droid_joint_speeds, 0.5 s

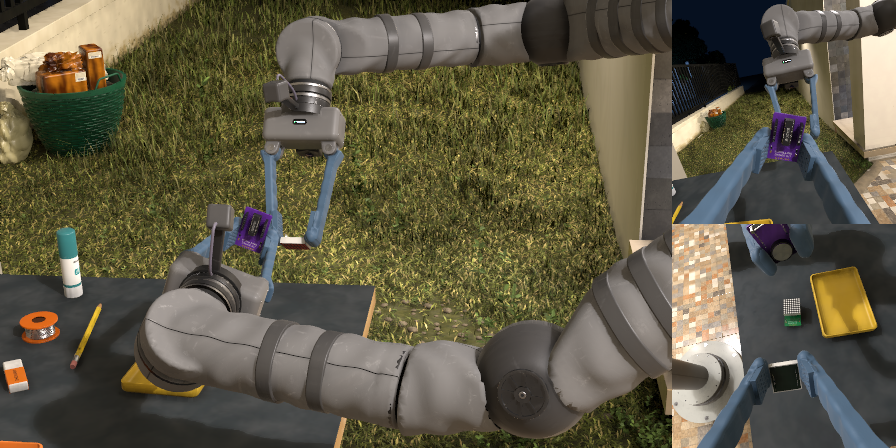R joints 70 41 -70 72 -99 89 -90, 629 -179 926, 0 60 -80, 100 -3 -3, 31. L joints 46 2 -17 49 131 -95 -78, 652 -58 966, 0 -100 0, -94 0 -34, 26. Camera 318 1088 1461, 18 -91 -37, -98 -19 -3

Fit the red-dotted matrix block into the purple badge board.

[-0.40, -0.06, 0.58, -0.36, 0.82, 0.26, -1.21, 1.00, 0.00, -0.01, 0.00, 0.00, -0.01, 0.01, 0.00, 1.00]
